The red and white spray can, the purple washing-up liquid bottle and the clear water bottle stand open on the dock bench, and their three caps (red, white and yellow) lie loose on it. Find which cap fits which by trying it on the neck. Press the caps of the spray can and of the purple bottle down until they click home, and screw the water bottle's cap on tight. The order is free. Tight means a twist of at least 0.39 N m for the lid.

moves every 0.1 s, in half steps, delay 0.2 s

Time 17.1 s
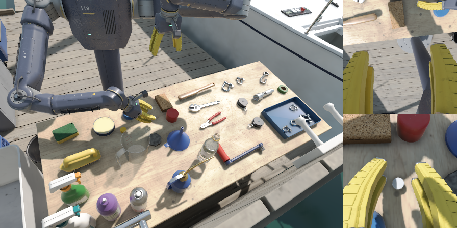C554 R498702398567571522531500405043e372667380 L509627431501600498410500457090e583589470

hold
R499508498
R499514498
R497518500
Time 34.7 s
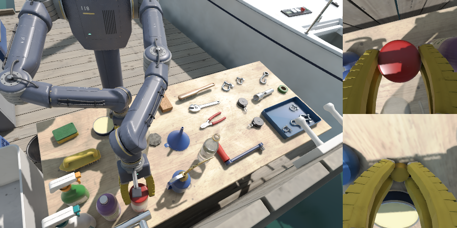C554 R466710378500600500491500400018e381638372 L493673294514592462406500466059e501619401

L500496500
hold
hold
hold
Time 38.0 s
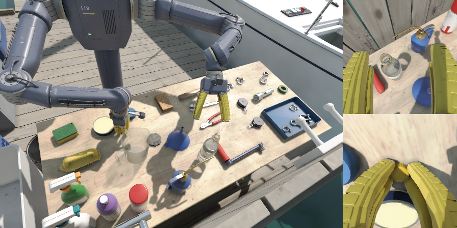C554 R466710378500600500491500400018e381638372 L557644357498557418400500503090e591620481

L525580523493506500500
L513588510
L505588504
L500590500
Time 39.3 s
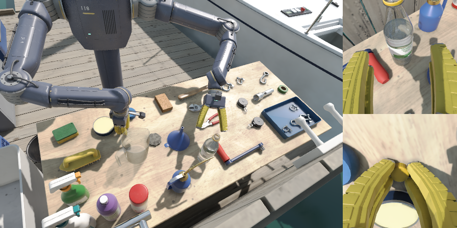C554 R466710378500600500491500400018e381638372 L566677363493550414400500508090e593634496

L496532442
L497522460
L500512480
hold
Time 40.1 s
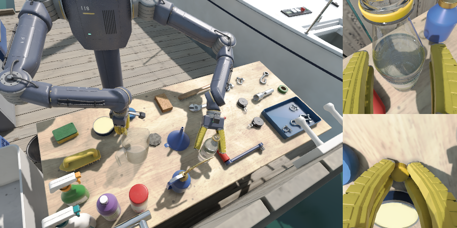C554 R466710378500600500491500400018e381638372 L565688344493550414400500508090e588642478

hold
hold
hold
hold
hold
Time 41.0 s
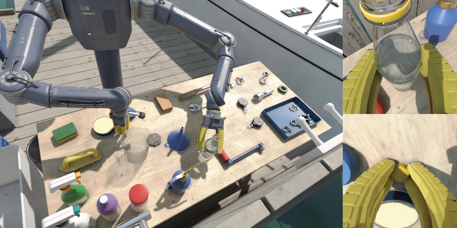C554 R466710378500600500491500400018e381638372 L565688344493550414400500508058e588642478

R500498500 L500462510e509474511
R500478500 L493460543497506500500e519468541
R503452500500498500500 L488474580500512500500
R515426503501482502500 L488482600500514500500
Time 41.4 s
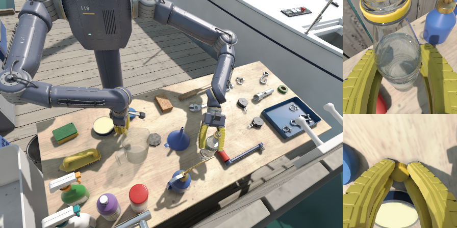C554 R466708378500600500491500400018e380637372 L565683348492550414400500509057e590637482

R529414505501462502500 L484486603500514500500
R543420507500444500500 L479490604498516501500
R549434508500436500500e549442505 L475490602498516501500
R552444508500432500500e553448510 L459492595500518500500
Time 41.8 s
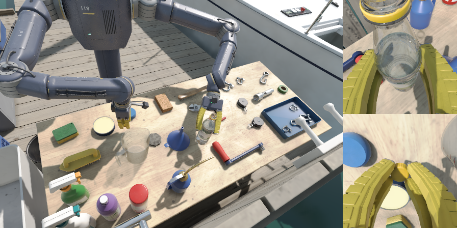C554 R472692379500600500517500401018e386623371 L561680370483550415402500519057e594632502

R553444507500432500500e553446513 L438492583500520500500
R552442508500432500500e552446515 L420496564500520500500
R552442508500432500500 L406500545501520502500
R552444508500430500500 L395502528501518502500
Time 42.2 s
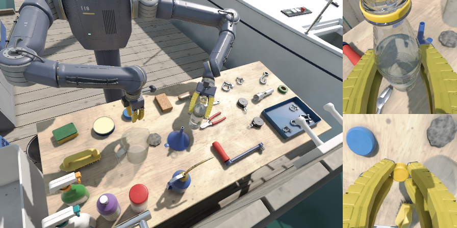C554 R482681380500600500558500419018e395614373 L552679387474550417405500530057e595628513

R553444510500430500500 L394504516500518500500
R555444509499432498500 L397508511500518500500
R553444507499432498500 L409516510500516500500
R552444508500430500500 L442528507
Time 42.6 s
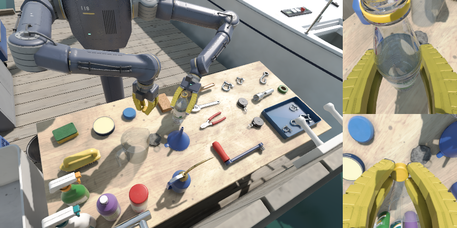C554 R493668383500600500591500459018e406602378 L530680392463550422410500543057e595630512

R552444508500430500500 L480536503
R553444510500432500500 L498532501
R552444508499432498500 L501520502
R552442508499430498500e550472539 L501508502
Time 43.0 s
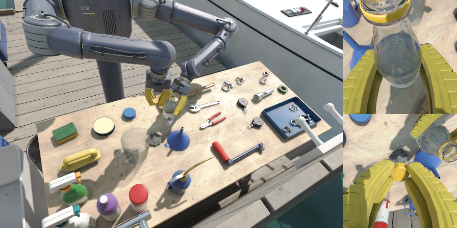C554 R505656384500600500600500510018e417592385 L519686393459550424412500547057e594636505

R550446509500436500500
R540468522500460500500
R528490534
R522500539 L500500500
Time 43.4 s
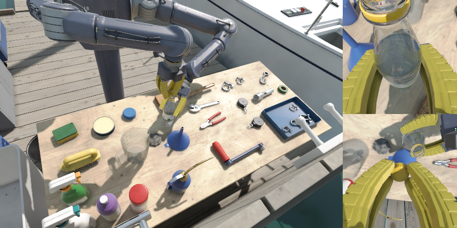C554 R516644387500600500584500554018e429585394 L519688393459550424412500547057e593638505

R521502537
R513502523
hold
hold
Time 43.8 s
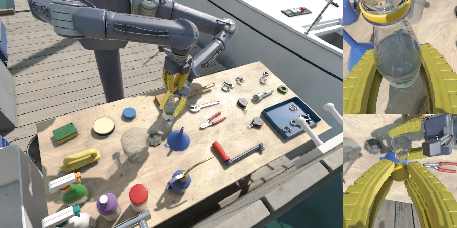C554 R521644395500600500583500556018e434584398 L519688393459550424412500547057e593637505

R500528500500498500500
R501554502
R501556502
R500542503
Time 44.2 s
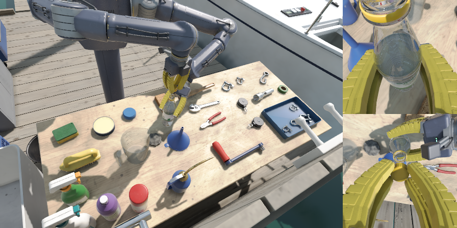C554 R521648395500600500582500557018e434585397 L519688393459550424412500547057e593638505

R500522500
hold
R500500500
hold
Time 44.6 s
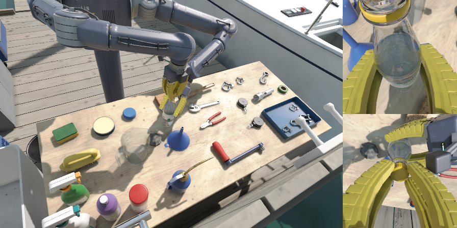C554 R521655395500600500582500557018e434591396 L519688393459550424412500547057e593638505

hold
R500502500
R500504500
R500506500
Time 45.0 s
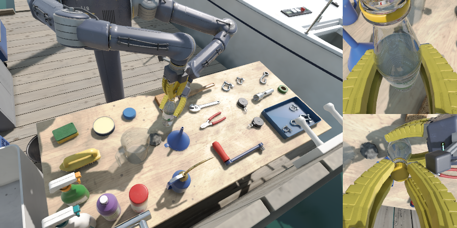C554 R521655395500600500582500557018e434591396 L519688393459550424412500547057e593638505

R500506503
R500506503
R500508500
hold
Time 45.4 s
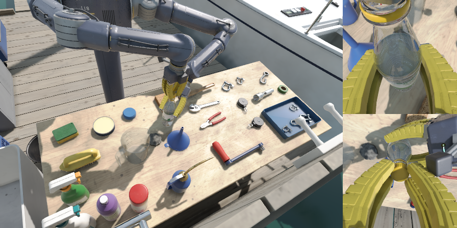C554 R521657396500600500582500557018e434592395 L519688393459550424412500547057e593638505

hold
R500500500
R500496500
R500496497
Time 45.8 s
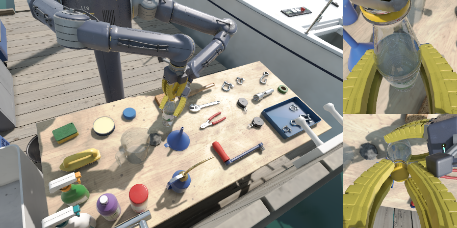C554 R521657396500600500582500557018e434592395 L519688393459550424412500547057e593638505

hold
R502504499
R500508500
R500506500
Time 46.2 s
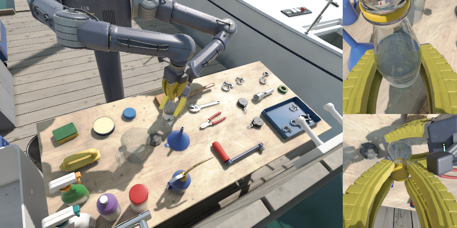C554 R521657395500600500582500557018e435592396 L519688393459550424412500547057e593638505

hold
hold
R500504500500494500500
R500502500500488500500
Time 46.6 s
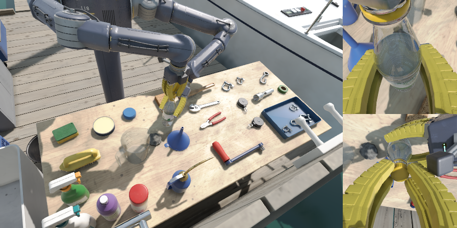C554 R521657395500600500582500557018e435592396 L519688393459550424412500547057e593638505

R497502500500486500500
R497502500500484500500
R500502500500482500500
R500502500500482500500
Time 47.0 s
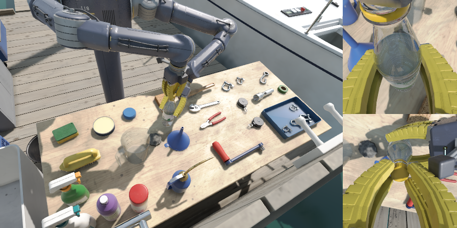C554 R521657395500600500577500564018e434592395 L519688393459550424412500547057e593638505

R500502500500486500500
hold
R501500502500498500500
hold
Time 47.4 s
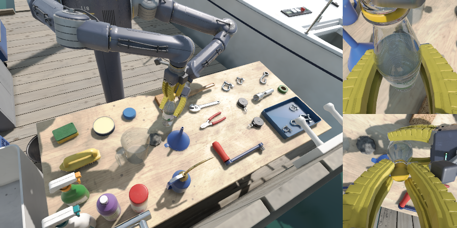C554 R521658395500600500569500572018e434592395 L519688393459550424412500547057e593638505

hold
hold
R500508500
R500514500500506500500
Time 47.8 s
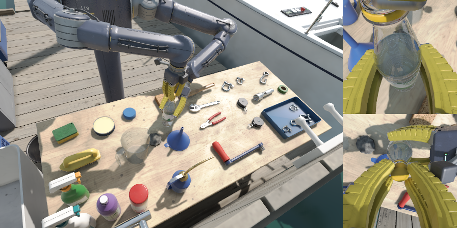C554 R521658395500600500569500572018e434592395 L519688393459550424412500547057e593638505

R500510500500544500500
R500508500501584502500e501518494
R500506500501602502500
R500506500500606500500
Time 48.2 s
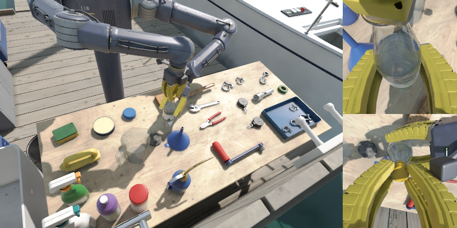C554 R521659395500600500588500547018e435593395 L519688393459550424412500547057e593638505

R500506500500608500500
R500506500500608500500
R500506500500606500500
R500506500500606500500e498522494
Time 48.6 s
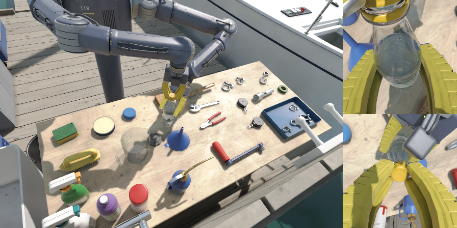C554 R521659395500600500598500479018e435595395 L519688393459550424412500547057e593638505

R500506500500608500500
R500506500500608500500
R500504500500608500500
R500504500500608500500
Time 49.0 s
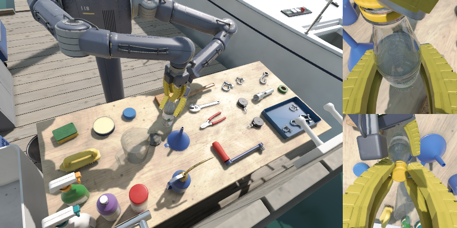C554 R521659395500600500554500416018e435598394 L519688393459550424412500547057e593638505

R500504500502606499500e498524494
R500504500500606500500e498526494
R500504500500608500500
R500504500500608500500
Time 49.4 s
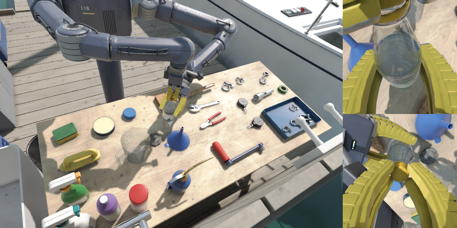C554 R521659395500600500477500403018e435601393 L519688393459550424412500547057e593638505

R498504501500602500500
R500504500500596500500
R500504500500580500500
R500504500500564500500e500520497
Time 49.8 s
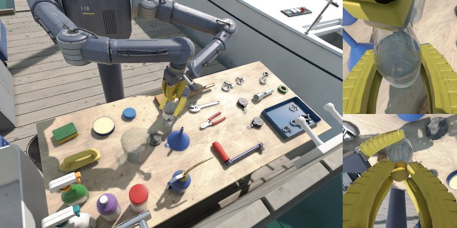C554 R521659395500600500416500446018e435605392 L519688393459550424412500547057e593638505

R500502500500556500500e500520497
R500502500500554500500
R500502500500554500500
R500502500500554500500
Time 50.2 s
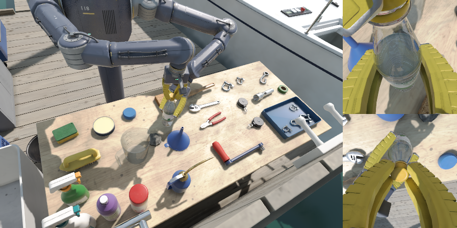C554 R521659395500600500400500497018e435609392 L519688393459550424412500547057e593637505

R500502500500554500500
R500502500500554500500
R500502500500554500500
R500502500500552500500
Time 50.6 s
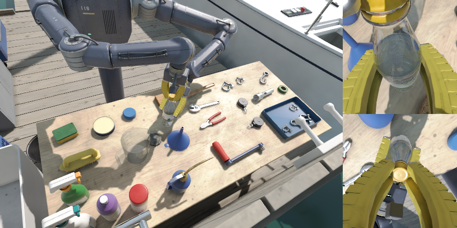C554 R521659395500600500407500536018e435611392 L519688393459550424412500547057e593637505

R500502500500534500500
hold
hold
L501502502501500502490
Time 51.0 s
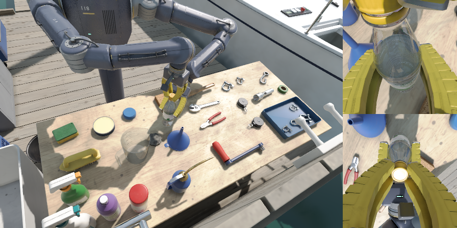C554 R521659395500600500418500557018e435612392 L519688393459550424412501548057e593637505

hold
hold
hold
hold
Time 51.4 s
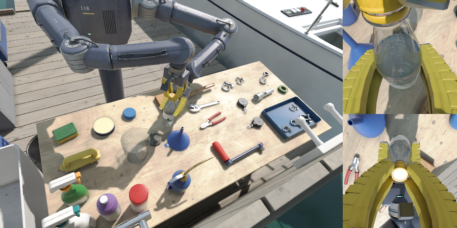C554 R521659395500600500418500558018e435612392 L519688393459550424412500548056e593637505

hold
L500502500500500500490
hold
R500502500500502500500
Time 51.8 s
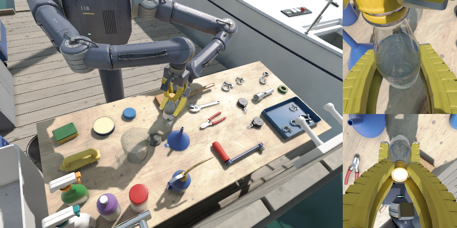C554 R521659395500600500418500558018e435612392 L519688393459550424412500548055e593637505

R500502500500512500500
R500502500500524500500
R499502498500530500500 L500500500501498502500
R500502500500532500500
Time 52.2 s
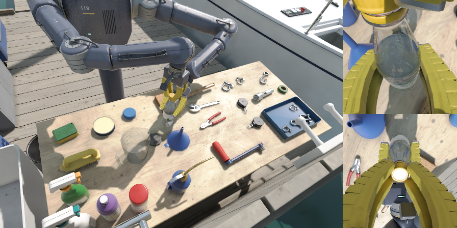C554 R521659395501600500422500562018e435612392 L519688393458550424413501549054e593637505

R500502500500532500500
R500502500500532500500e504516502
R500502500500532500500 L503500500
R499502498500532500500
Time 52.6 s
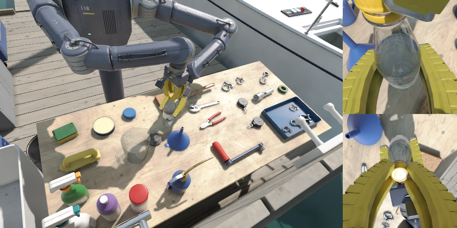C554 R521659395500600500436500577018e435614392 L519688393457550424413500549054e593637505

R500502497500522500500
hold
hold
R500502500500504500529
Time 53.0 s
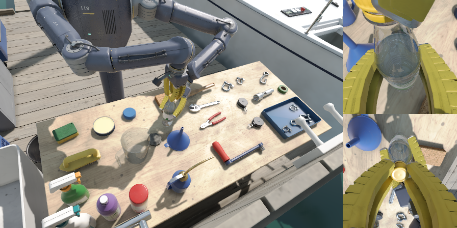C554 R521659395500600500449500586018e436616392 L519688393457550425413500549054e593637505

hold
hold
hold
hold
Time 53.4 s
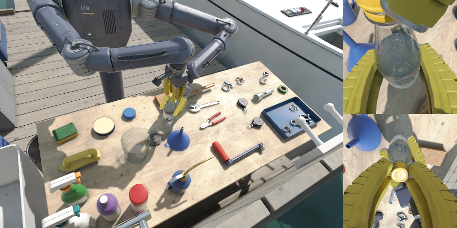C554 R521660395500600500450500587036e436616392 L519688393458550424412499548053e593637506

hold
R500494500
R500468500
R500438500 L500498497
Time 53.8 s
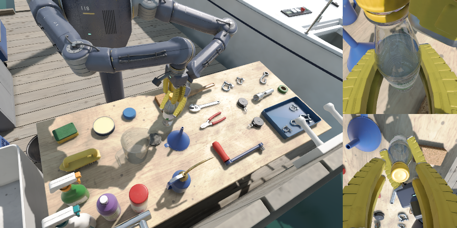C554 R521659395500600500450500587047e436616392 L519688393458550424412499548053e593637506

R500424500 L502480499
R502422499 L512464499499498498500
R500424500 L545464496500492500500
R500430500 L580472492500486500500
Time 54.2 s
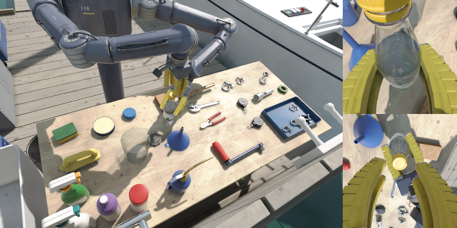C554 R521644395500600500450500587047e436604394 L521684393459550424412500547053e594635506

R500456500 L600480489500484500500
L603486486500482500500
L602488475499480498500
L596490464499480498500
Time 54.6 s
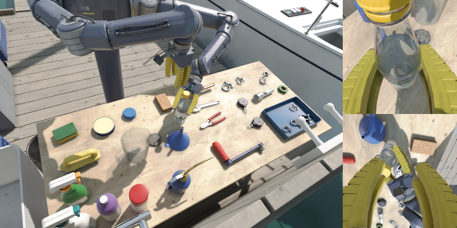C554 R521634395500600500450500587047e437597396 L540680391468550420407499537053e595629514

L582492442500480500500e499498473
L564494423500480500500e499508446
L545498407500480500500e495520428
L528500402499482498500e491526416
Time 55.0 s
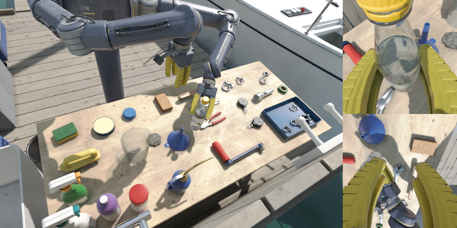C554 R521634395500600500450500587047e437597396 L557679381479550416403500525053e595629512

L518500398499484498500
L514502396500484500500
L512508400500484500500
L509514410500486500500
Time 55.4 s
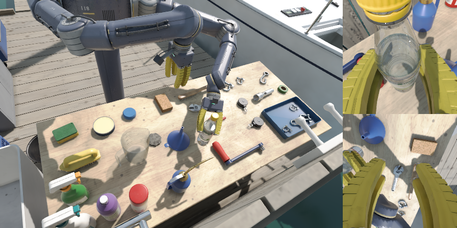C554 R521634395500600500450500587047e437597396 L564680357490550414401500511053e592635490

L506528445500490500500
L500536480
L499530498
L498520501
